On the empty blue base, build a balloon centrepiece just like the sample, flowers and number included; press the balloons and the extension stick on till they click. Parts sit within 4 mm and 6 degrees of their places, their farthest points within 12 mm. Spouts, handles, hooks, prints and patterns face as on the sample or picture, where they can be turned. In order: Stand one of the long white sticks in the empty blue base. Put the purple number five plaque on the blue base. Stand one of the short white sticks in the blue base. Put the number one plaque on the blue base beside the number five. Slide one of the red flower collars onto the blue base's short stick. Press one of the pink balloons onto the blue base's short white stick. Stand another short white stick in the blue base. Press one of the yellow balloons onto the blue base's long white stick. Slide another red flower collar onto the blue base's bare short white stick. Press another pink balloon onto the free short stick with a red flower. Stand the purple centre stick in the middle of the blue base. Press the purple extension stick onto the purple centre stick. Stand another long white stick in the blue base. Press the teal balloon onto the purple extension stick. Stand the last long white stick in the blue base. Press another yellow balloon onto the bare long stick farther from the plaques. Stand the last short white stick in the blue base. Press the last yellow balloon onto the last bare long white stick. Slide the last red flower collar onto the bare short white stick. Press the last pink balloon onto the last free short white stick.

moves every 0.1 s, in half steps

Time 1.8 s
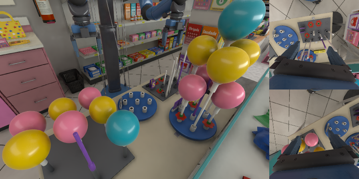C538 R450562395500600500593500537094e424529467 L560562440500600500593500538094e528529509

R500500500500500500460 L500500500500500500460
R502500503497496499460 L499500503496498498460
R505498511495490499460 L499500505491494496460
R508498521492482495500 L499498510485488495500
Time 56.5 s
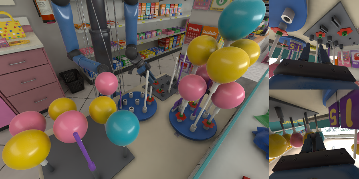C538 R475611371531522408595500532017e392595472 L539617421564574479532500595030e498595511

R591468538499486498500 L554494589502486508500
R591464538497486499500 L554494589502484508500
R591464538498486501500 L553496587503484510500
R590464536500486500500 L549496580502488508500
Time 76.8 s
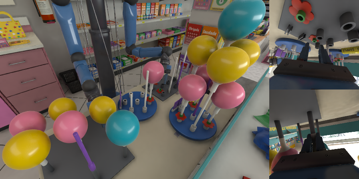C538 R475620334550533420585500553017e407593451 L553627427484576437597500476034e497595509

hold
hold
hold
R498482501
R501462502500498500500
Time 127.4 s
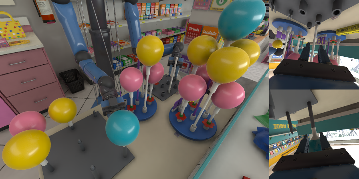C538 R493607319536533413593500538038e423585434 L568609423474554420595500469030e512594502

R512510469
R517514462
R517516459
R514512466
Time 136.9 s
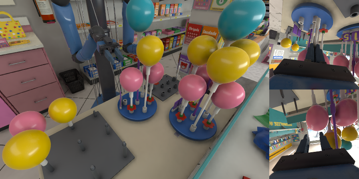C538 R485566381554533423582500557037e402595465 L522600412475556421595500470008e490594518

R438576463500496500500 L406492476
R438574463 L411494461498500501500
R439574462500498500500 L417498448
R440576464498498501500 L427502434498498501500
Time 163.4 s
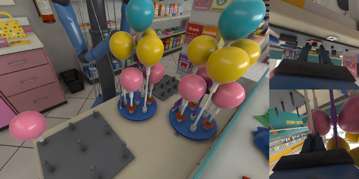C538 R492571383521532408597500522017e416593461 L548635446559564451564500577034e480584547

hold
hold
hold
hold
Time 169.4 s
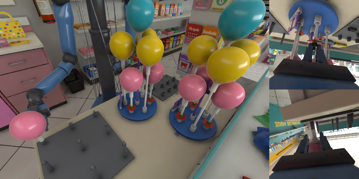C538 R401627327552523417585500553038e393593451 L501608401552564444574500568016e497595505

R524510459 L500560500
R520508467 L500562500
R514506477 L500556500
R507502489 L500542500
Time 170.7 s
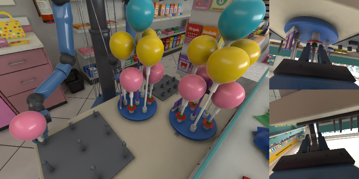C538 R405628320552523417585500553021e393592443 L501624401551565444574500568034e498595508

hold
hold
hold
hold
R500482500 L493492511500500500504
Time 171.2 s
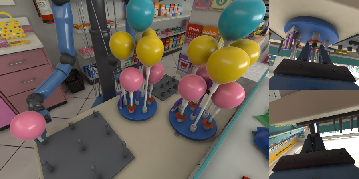C538 R405628320551523417585500553016e393592443 L501624401551565444574500568034e498595508

R504464502 L481484523
R518456517 L474476534
R537458534500496500500 L482472544499498498500
R555464551500494500500 L516478553499496498500
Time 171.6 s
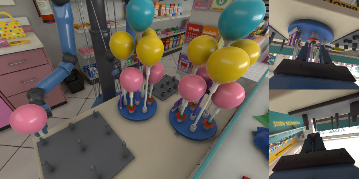C538 R409620324552523418584500554017e395593449 L497619408552564444573500568038e500595512

R569472563500494500500 L553486559497494499500
R573478570500494500500 L579490557496492498500
R574480572500494500500 L588490549497492495500
R574482572500494500500 L593492542497490495500
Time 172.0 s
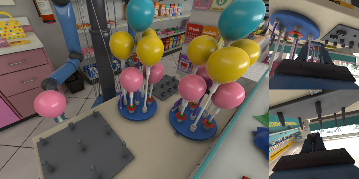C538 R425615339555524420582500557017e398595465 L512616420556562445570500572038e504593527

R573482570501492502500 L595492536497490495500
R572480568 L595490533498492497500
R572480568500496500500 L592490533498492497500
R571480571500494500500 L587492531497492495500
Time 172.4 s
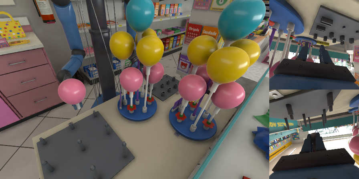C538 R441611355558525423580500560017e397594480 L533614428561560448565500576038e498590538

R571480574502494499500 L576494529497494495500
R569480575502496499500 L559494520498494497500
R566480574500494500500 L542494514
R565478575499492498500 L521498508499498498500
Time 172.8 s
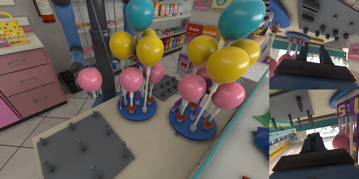C538 R454607370560526425578500562017e389592489 L546613433564558450562500578038e490589540

R564478578499492498500 L505500501
R563478581499490498500
R562478582499488498500
R564480578499488498500 L500500500
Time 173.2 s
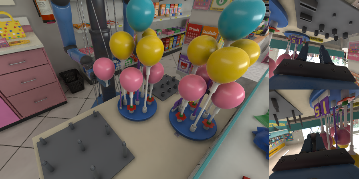C538 R470601390566525429573500568017e377589490 L547613433565557450562500579038e490589540

R570482572498490497500
R583486555499490498500
R594488534499492498500
R589494511
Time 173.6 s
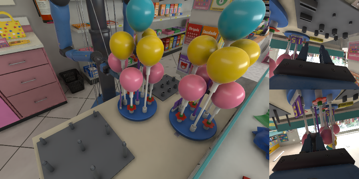C538 R488598403572522434568500573017e376591479 L547613434565557450561500579038e490589540

R577498493500498500500
R557500486
R537500487
R516500492
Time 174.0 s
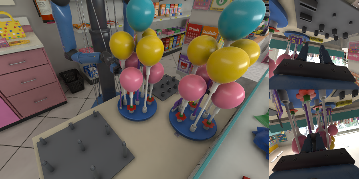C538 R501597401572522434567500574017e387594472 L548613433565557450562500579038e490589540

R503500498
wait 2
R500500500
hold
R500506500
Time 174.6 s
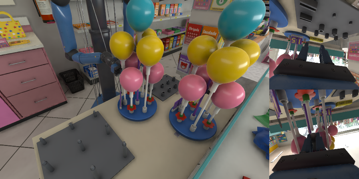C538 R502598400572522434567500574017e387594472 L548613433565557450562500579038e490589540

R498512501
R498512501501498502500
R500510500
R500512500500500500500
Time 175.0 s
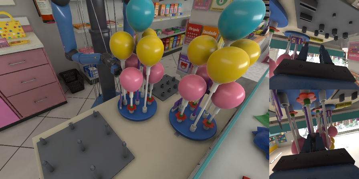C538 R502600400573523435567500575017e387594472 L547613433565557450562500579038e490589540

R500512500
R500508500
hold
hold
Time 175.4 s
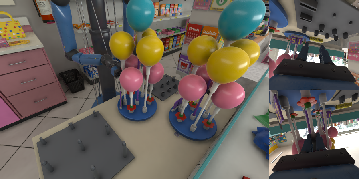C538 R502602400572523435567500574017e387594472 L548613433565557450562500579038e490589540

hold
hold
hold
R500498500
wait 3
R500506500
R500516500
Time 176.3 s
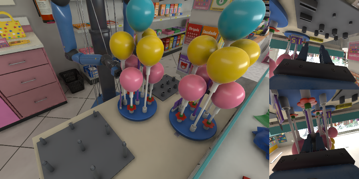C538 R502603400572523435567500574017e387594472 L548613433565557450562500579038e490589540

R499524498501500502500
R496530498505502504500
R495538496507502507500
R494548494508502509500
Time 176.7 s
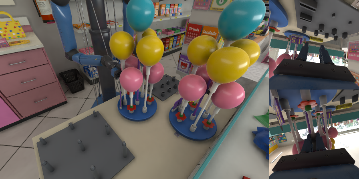C538 R502604400572522435567500574017e387594472 L547613434565557450562500579038e490589540

R494550494
hold
hold
R496534498506502510500
R497522499504500507500
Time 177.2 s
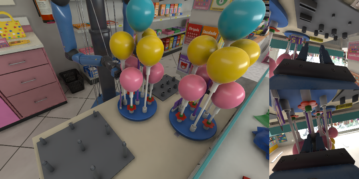C538 R502604400572522434567500574017e387594472 L547613434565557450562500579038e490589540

R499512498503500505500
R500504500502500503500
R498502501
R498502501
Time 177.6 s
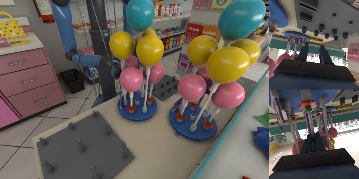C538 R502604400572523435567500574017e387594472 L548613433565557450562500579038e490589540

hold
hold
R498502501501500502510
R498502501501500502505
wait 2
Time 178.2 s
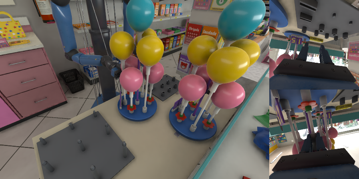C538 R502604400572523435567500574025e387594473 L548613433565557450562500579038e490589540

hold
hold
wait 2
R500500500500500500516
hold
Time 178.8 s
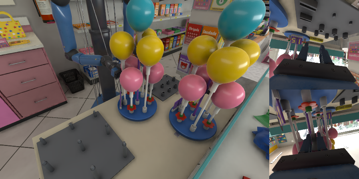C538 R502604400572524435567500574022e387594473 L548613433565557450562500579038e490589540

hold
hold
hold
hold
R496498505
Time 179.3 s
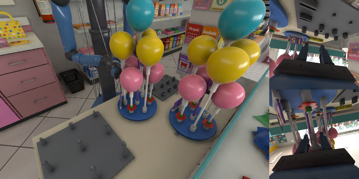C538 R502604400572524435567500574038e387594473 L548613433565557450562500579038e490589540

R487498513
R474496523
R465494531
R459500537
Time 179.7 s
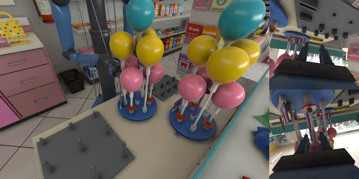C538 R496604405572524435567500574038e381593475 L548613433565557450562500579038e490589540

R452514544500496500500
R451524546503492501500
R453526543503492501500
R461524536501494502500
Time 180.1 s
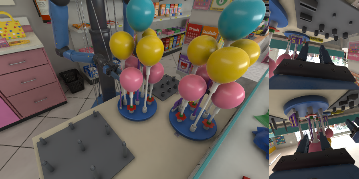C538 R486608415575525438564500577038e367589479 L547613433565557450562500579038e490589540

R472518527501496502500
R482510516501496502500
R493504507500498500500
hold
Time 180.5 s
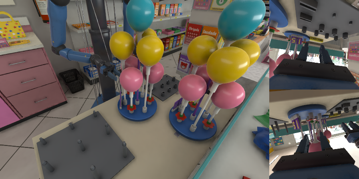C538 R481611419576526441562500579038e362586480 L547613433565557450562500579038e490589540

hold
hold
hold
hold
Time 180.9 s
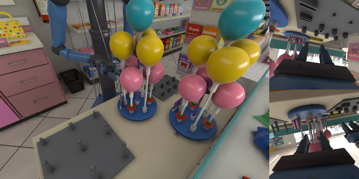C538 R481611419576526440562500579038e362586480 L548613433565557450562500579038e490589540

hold
hold
hold
hold
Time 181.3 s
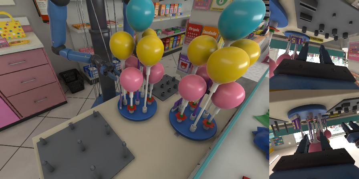C538 R481611419576526440562500579038e362586480 L548613433565557450562500579038e490589540

done
